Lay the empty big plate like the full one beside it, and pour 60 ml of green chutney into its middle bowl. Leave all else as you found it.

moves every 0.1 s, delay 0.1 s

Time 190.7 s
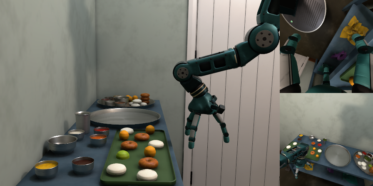C509 R554574489500600500400500508148t500416653i573542653m427542653e595490479

hold
R499499502
R497497506500498501500
R493494512501496503500
R490491519501495504500
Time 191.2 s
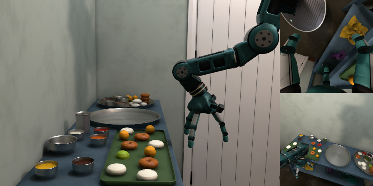C509 R553573491499600500400499507148t500416653i573542653m427542653e595490479

R487486528502492505500
R484480536503490505500
R483475545505488505500
R483470552506486506500
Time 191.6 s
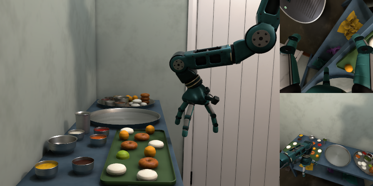C509 R547567504492600502400492494148t500416653i573542653m427542653e595489481

R486466555506485505500
R489464556507485503500
R492462557508485501500
R495461556508485499500
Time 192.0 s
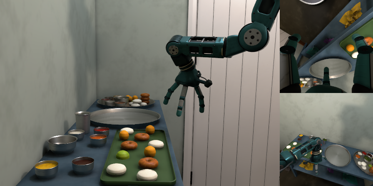C509 R541553527485598508405487472148t500416653i573542653m427542653e592488486

R498460555508485498500
R500459553509485497500
R501458552509486496500
R502457551509486494500
